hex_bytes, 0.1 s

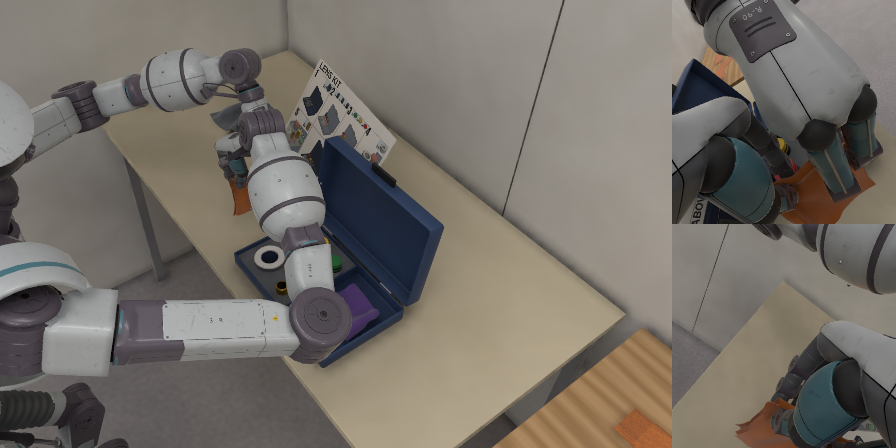R -224 1063 1181, 3 100 3, -61 -1 80, 0, tips 22 48 152, 30 68 154, 6 69 154. L -165 1063 1229, -2 100 -2, -61 0 79, 0, tips 23 -48 152, 30 -68 154, 6 -66 153. Base. Camera 1263, 1 72 70, 100 -2 0

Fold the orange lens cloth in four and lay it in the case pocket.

82C7247F4800800800FFF80080080080080080080080080082E7247F5800800800FFF800800800800800800800800800800800800
